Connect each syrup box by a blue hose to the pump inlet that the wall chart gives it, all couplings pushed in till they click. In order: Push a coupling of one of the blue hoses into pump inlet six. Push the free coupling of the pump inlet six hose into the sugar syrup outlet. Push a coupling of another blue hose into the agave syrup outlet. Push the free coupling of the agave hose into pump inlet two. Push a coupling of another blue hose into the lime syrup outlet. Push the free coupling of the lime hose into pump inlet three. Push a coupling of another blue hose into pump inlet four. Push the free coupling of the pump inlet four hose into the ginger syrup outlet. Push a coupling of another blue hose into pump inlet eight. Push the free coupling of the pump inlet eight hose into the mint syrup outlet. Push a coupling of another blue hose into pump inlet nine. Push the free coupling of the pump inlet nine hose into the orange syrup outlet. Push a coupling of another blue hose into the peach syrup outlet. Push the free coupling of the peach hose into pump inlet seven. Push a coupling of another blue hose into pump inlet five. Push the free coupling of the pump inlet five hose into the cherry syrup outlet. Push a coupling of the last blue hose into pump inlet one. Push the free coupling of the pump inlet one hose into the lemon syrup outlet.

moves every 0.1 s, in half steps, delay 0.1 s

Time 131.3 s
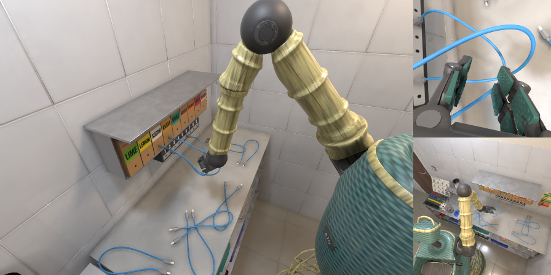C535 R497668432478577559531563429042e539508384

R518522462454554534500e544490630
R514524460455554532500e547502638
R509524460454554529500
R505524460452554528500
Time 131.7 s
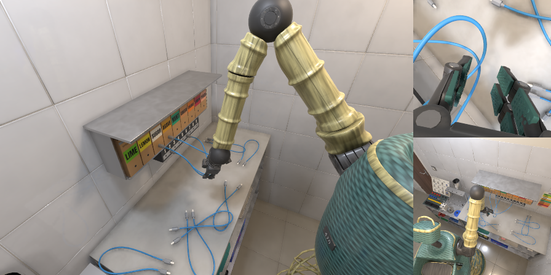C535 R500673424478589540484537408042e548508413

R501522459452554528500e546532634
R499524460451554526500e530528593
R494524460448554522500e522526572
R491524458447554520500e523536579
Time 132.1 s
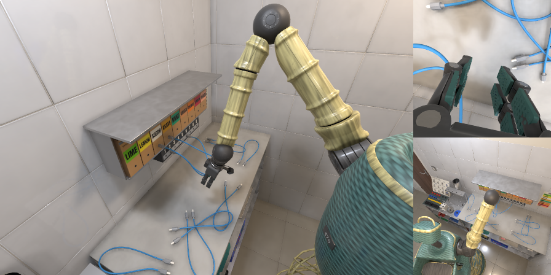C535 R500678415472595516443496418042e555514434

R488522459448554518500e529552595
R486522463447554515500e532566607
R484524464444556512500e536580613
R482524463446554508500e536592613
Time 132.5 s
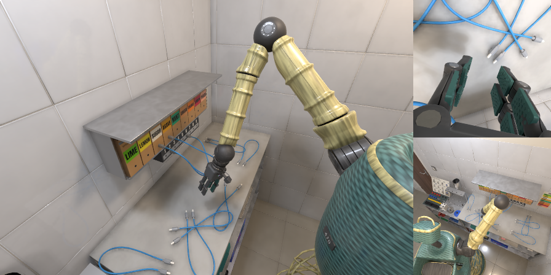C535 R497683406463592492418463456042e561526455

R479522464448552507500e538602610
R479520468454550505500e537608601
R480520471456546504500e544622600
R479518475459542503500e551632596
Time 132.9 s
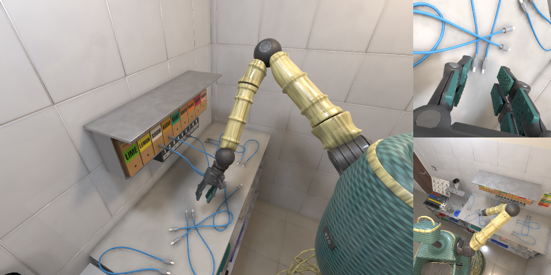C535 R492687399453585476412453504042e568549476

R480516477463538503500
R481516480468536503500
R482516481470534504500
R482516481471532502500
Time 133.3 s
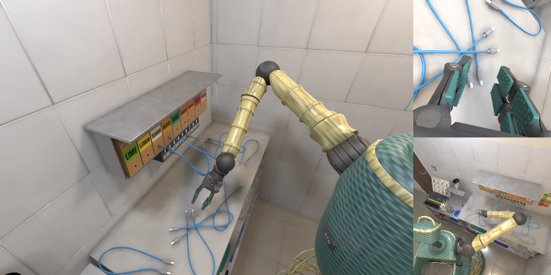C535 R488691394445578469418458539042e577575490

R483516484472530503500
R483514485473530505500
R482514487473530505500
R483516485476528504500
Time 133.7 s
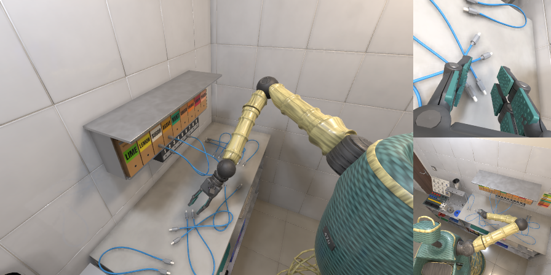C535 R484694391436570468431467565042e580594495

R481516485477526507500
R481516485476528509500
R481518485476528509500
R481518485476528509500
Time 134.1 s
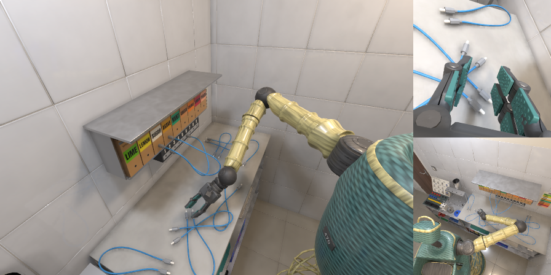C535 R480697388427562471448477582042e579607495

R479520484475528511500
R475522482476528513500
R474524479475528517500
R474526479476528518500
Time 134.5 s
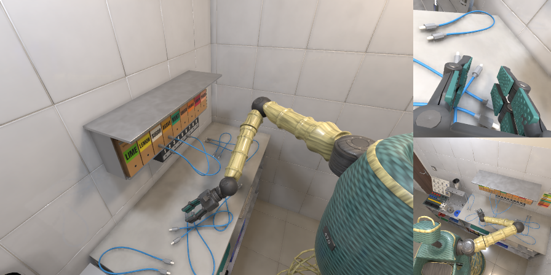C535 R475702384416550477468490594042e575621493

R477526483479524517500
R483520485484518515500
R488514488491512511500
R493506492495506506500
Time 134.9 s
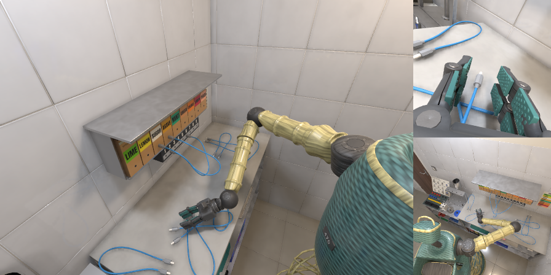C535 R471706382409538484482500598042e569632488

hold
hold
R500504500501502498487
R487518499502504496500
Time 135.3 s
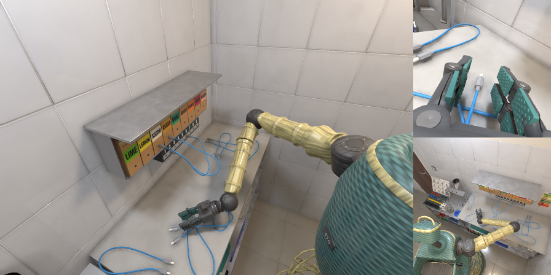C535 R470707381409537484483500599042e569633488

R475532497502506492500
R466540498501508487500
R464542497503510488500
R472536498503508493500
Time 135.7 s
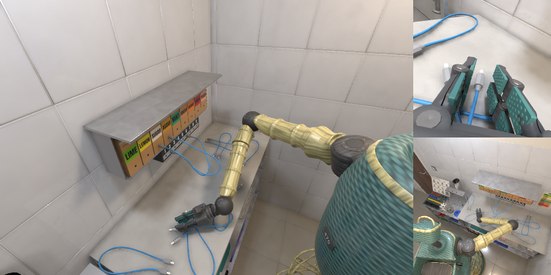C535 R463715381411544490489500599029e561635483

R484526497
R492512498
hold
hold
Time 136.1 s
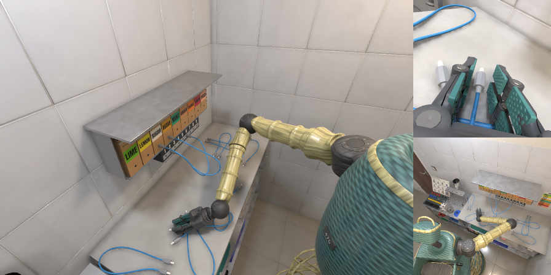C535 R462718381411545492491500600029e558636481

R498506499500500500490
R498506499500500500490
R496506498500500500490
R497506501501500498491
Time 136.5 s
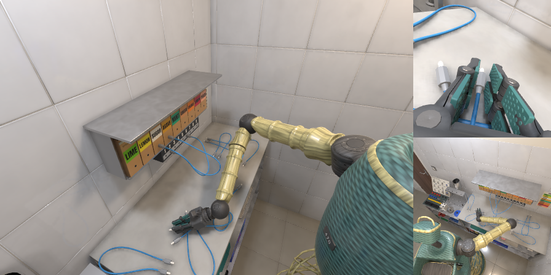C535 R461718381411545492491500600019e558636481

R497506501501500498491
R499506502500500500491
R499506502500500500492
R499506502501500498492
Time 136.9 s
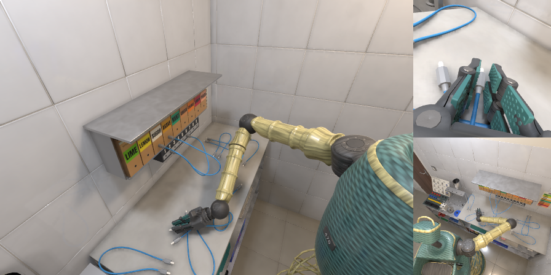C535 R461718381411545492491500600016e558636481

R504498495
R517486488500502500500
R537460473500506500500
R556430455500512500500
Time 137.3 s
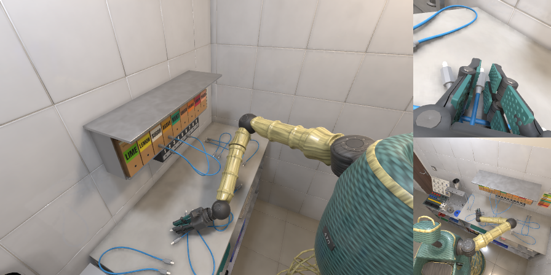C535 R465714378411546493492500600016e558636481

R559408443499516497500
R547390440501522494500e450486470
R529378447502526492500e433478458
R512370455502528490500e421464451
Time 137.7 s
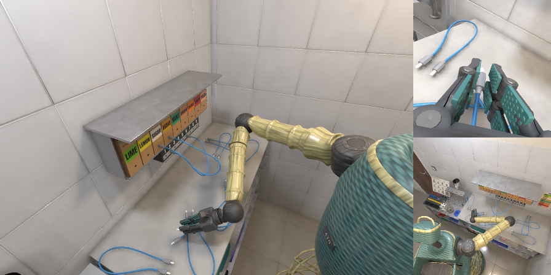C535 R475692366413549506507500600016e548632476

R500364462502530490500e417452446
R493362468502530490500e419450441
R491362472503526493500
R489360475504522495500
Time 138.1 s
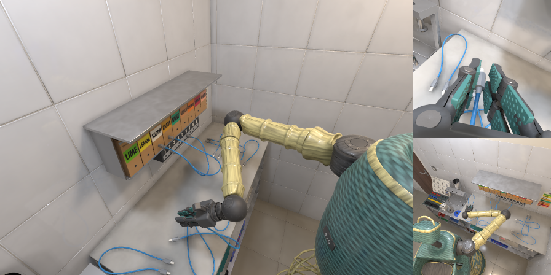C535 R474663359420555524527498596016e532621465

R484360482504518500500
R480360486505514504500
R470368499504510511500e479436479
R453380516502506514500
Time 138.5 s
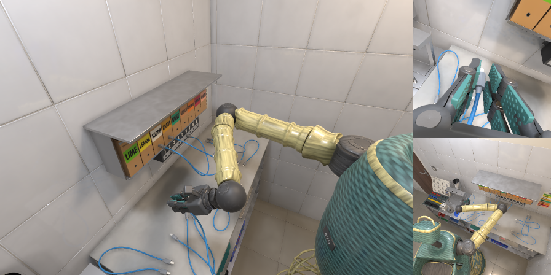C535 R470633357422552534537496593016e524606457

R433416544503504517500e525436527
R418462572503502517500e548446549
R415500593501502516500
R419526604500504513500
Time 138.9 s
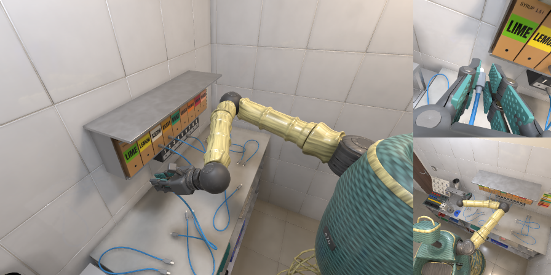C535 R454622371417542537540499591016e532597465

R431536598500504509500
R442536583502504505500
R458526562501504503500
R473518540
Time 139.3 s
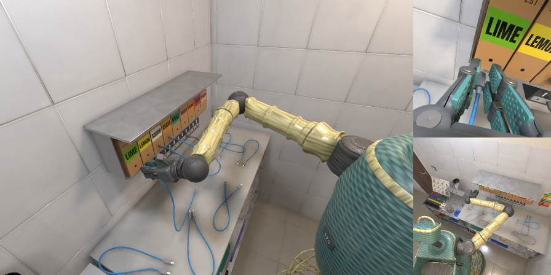C535 R441629389417538540544500590016e541601473

R486510520
R497506507
hold
hold
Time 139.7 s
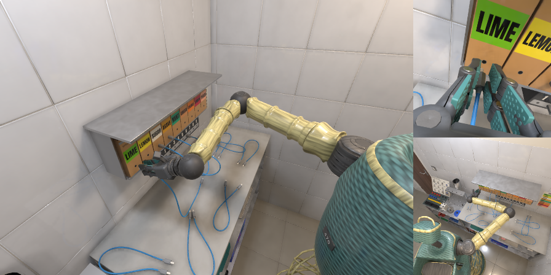C535 R439630392417538540544500590016e543601475

R501500498
hold
hold
hold
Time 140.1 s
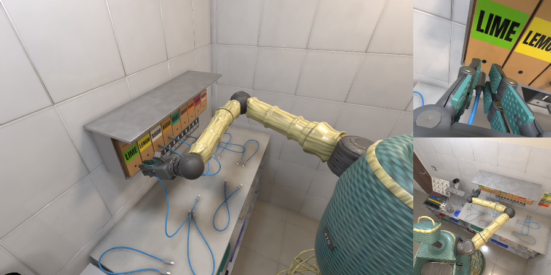C535 R439631392417538540544500590016e543601475

hold
hold
hold
hold
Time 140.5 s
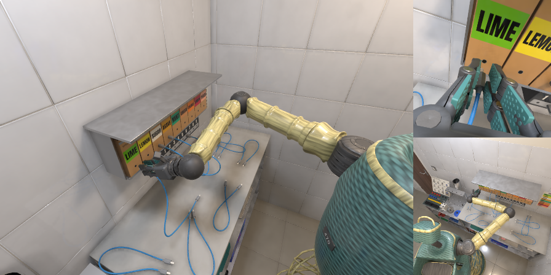C535 R439631392417538540544500590016e543601475

hold
hold
hold
hold
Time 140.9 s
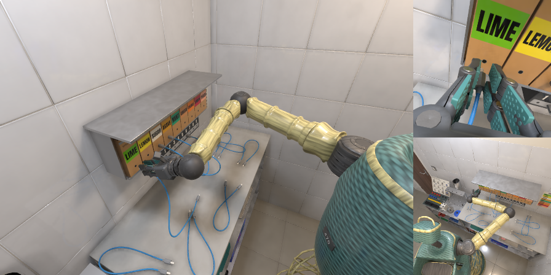C535 R439631392417538540544500590016e543601475

hold
hold
R498498499
R490496507
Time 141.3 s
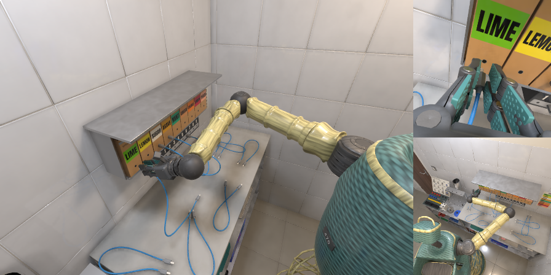C535 R439631392417538540544500590016e543601475

R482496511
R479496512
R482498510
R484498506
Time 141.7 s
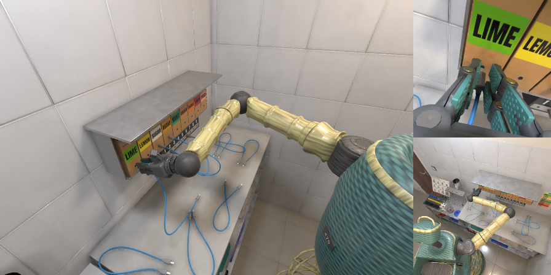C535 R435630395417538540544500590016e543601475

R487500505
R492500503
hold
hold
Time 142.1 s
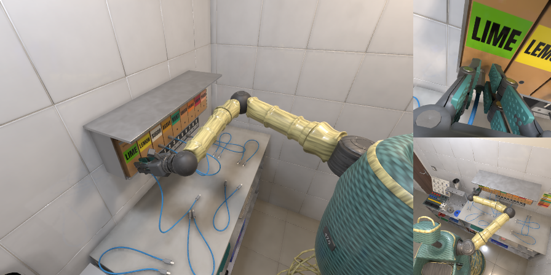C535 R433630396417539540544500590016e543601475

R483500508
R474500512
R472500513
R468500516
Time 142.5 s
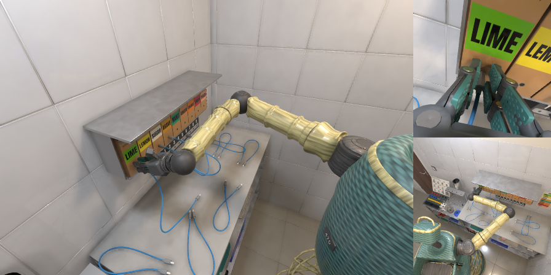C535 R432630396418540540544500590016e542600475

R466500517502500505500
R463502518e498512499
hold
R467500515
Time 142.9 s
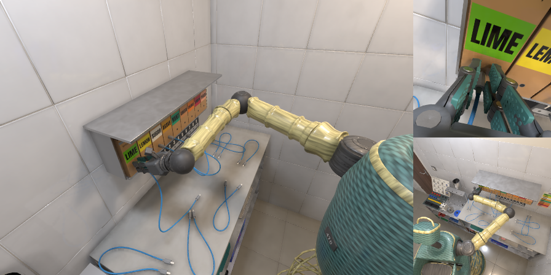C535 R431630397418541540544500590016e542601474

R480500511
R494500504
R500500500
R503498499
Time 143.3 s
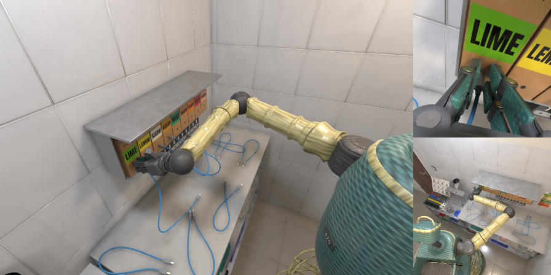C535 R431630397417538541544500590016e542602475

R503498497
hold
hold
R503498497500500500526
hold
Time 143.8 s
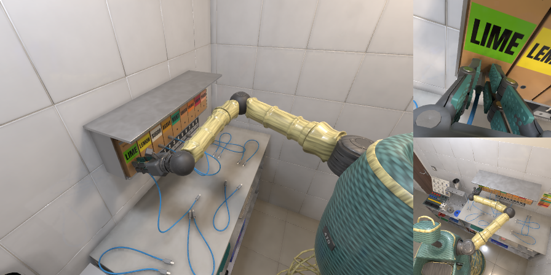C535 R431630397417538540544500590016e542602475

hold
hold
hold
hold
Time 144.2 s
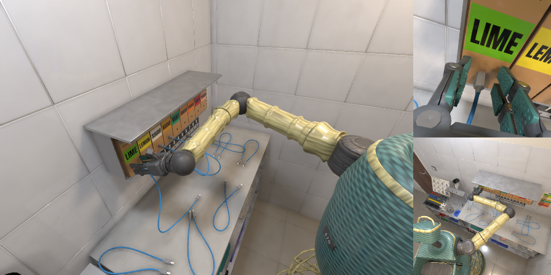C535 R431630397417538540544500590042e543602475

Re500492500
Re499470497
Re498454495
Re499446493
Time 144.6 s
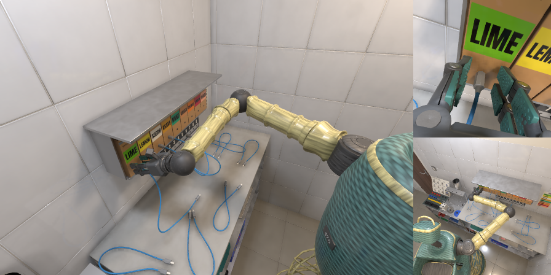C535 R431630397417538540544500590042e542596474

Re501446494
Re500448491
Re499446488
Re498446486
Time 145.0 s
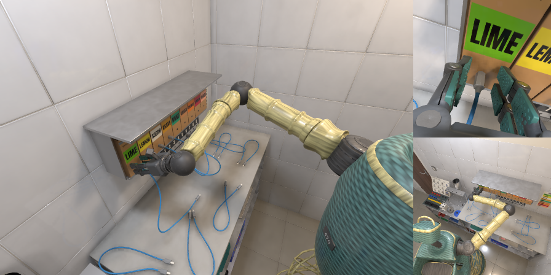C535 R431630397417537540544500590042e542585472

Re500446487
Re499446484
R502500501e499446482
Re498446479
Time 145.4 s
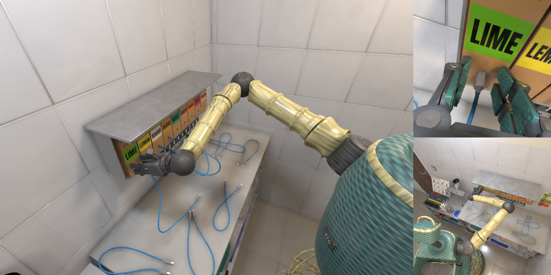C535 R431630397416537540544500590042e542573469

Re499446478
Re498444475
Re499444473
Re498444471
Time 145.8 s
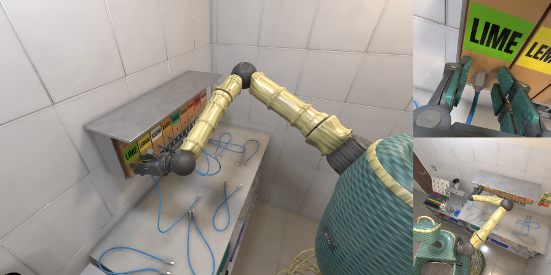C535 R431630397416537540544501590042e542561464

Re498444466
Re499444464
Re498444462
Re497444459
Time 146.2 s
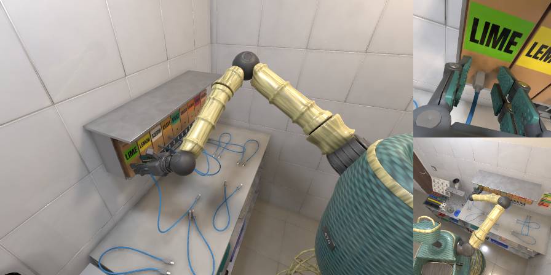C535 R431630397416538540544501590042e542549457

Re498444457
Re499446453
Re498446451
R502500501501502498500e499448449
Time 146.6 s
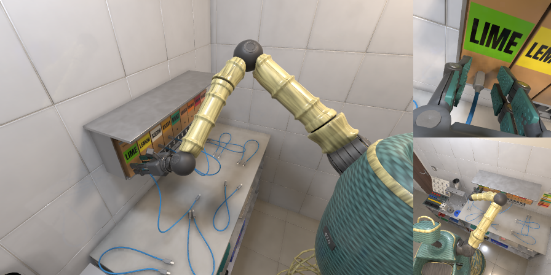C535 R431630396416538540543501590042e541537447

Re499448445
Re500450443
Re499450440
Re498452437
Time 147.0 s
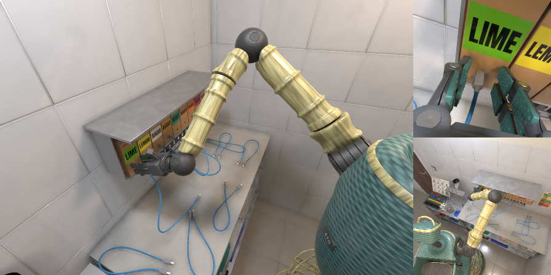C535 R431630397417538541544500590042e541529438

Re499456436
Re500458434
Re500460432
Re499462429
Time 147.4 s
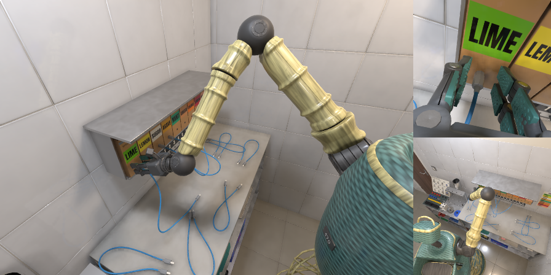C535 R431630397417538541544500590042e541519424

Re500466428
R500498500e501468426
Re499472425
Re499474425
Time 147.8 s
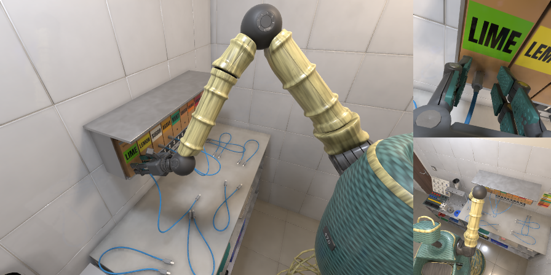C535 R431630397417538541544500590042e541510405

R509496495e504480444
R520492489e513482473
R537484482e523478484
R553480476e531472486
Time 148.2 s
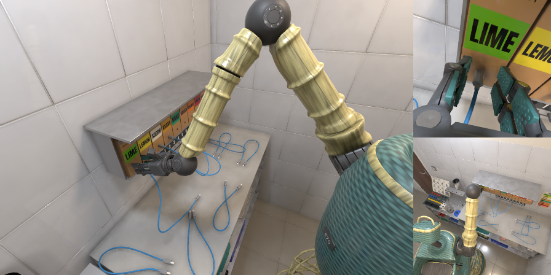C535 R435628395417538541544500590042e544506397

R571498480492512494500e530474483
R586528489481528485500e524480482
R583560505474538475500e507492485
R570580519473544472500
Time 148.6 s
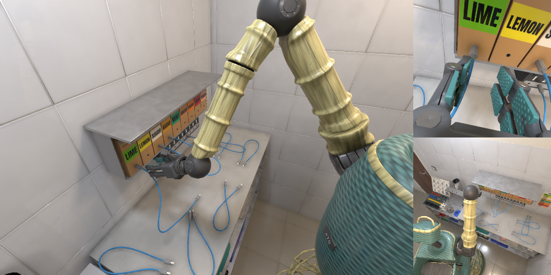C535 R452633392429551548559505581042e548502394

R559590525476548471500
R553592529481550469500
R552592531488552473500
R556594532497556479500e432554475
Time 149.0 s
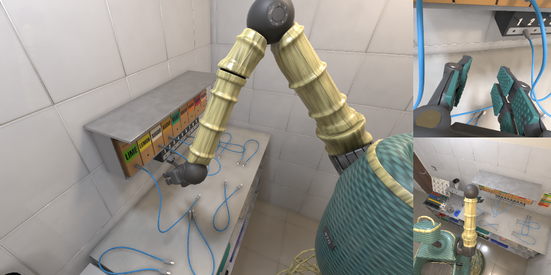C535 R464653399461570560584501554042e539509394

R553594538503558484500e425564457
R550594539509560489500
R546598548517562497500
R544606558522564501500
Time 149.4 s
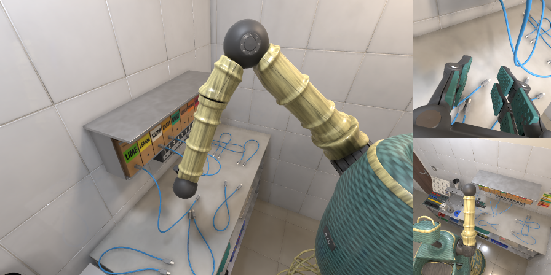C535 R476673408496567574599492512042e522525386

R537614559527564504500
R529618551530560503500e411646455
R518602533528546502500e428632441
R505576513519530502500e453602459
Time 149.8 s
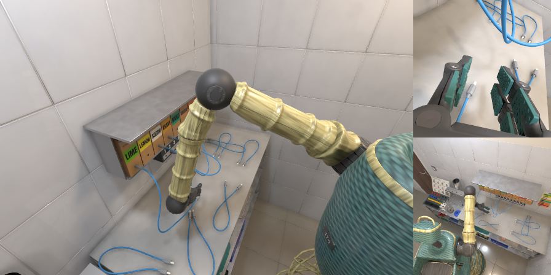C535 R482697419529552580595496468042e504554378

R497556503513518501500e469578481
R493548501511512501500
R490540498506508501500
R491526496
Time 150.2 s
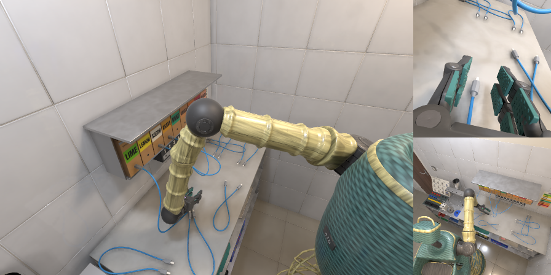C535 R481708419538546580590500457042e499569375

R495512497502500501500
hold
R502500501500500500500
hold
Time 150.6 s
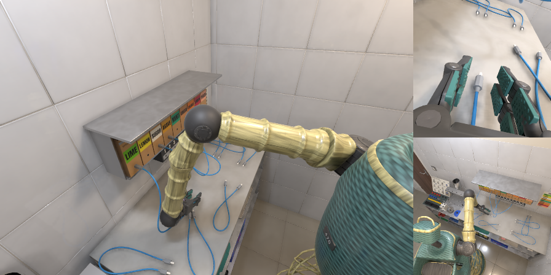C535 R480710419538545581590500457042e498571375

hold
R501498498500500500487
R502502501
R503508503
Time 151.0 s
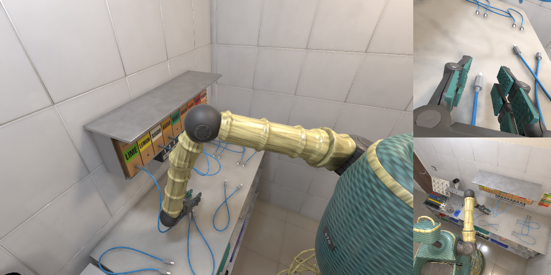C535 R480710419538545581590500457029e498571375

R502510505
R502508505
R505508504
R505510504
